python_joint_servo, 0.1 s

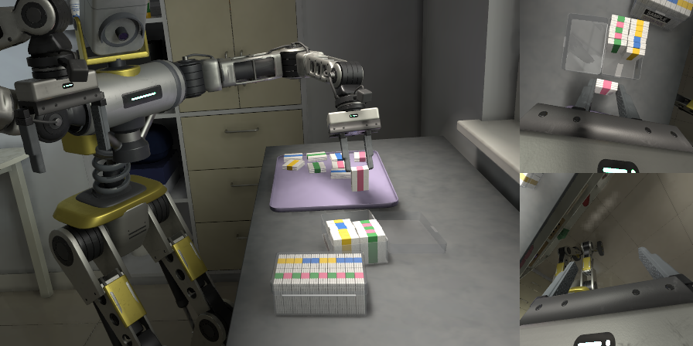R joints -6 113 33 114 -58 102 -144, 316 -342 308, 0 0 -100, 0 -100 0, 110. L joints 93 51 -94 90 -81 61 -19, 549 198 143, 29 -37 -88, -83 -56 -4, 37. Torso joints 367. Base. Camera 1012 -797 518, -56 76 -33, 82 57 -8
right.servo_j([-0.106, 1.975, 0.577, 1.992, -1.005, 1.787, -2.516])
right.gripper.move(0.110)
left.servo_j([1.632, 0.891, -1.638, 1.575, -1.412, 1.072, -0.337])
left.gripper.move(0.037)
torso.move(0.367)
base.move(0.000, 0.000, 0.000)

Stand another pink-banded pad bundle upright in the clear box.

left.servo_j([1.551, 0.917, -1.600, 1.623, -1.413, 0.888, -0.311])
left.gripper.move(0.036)
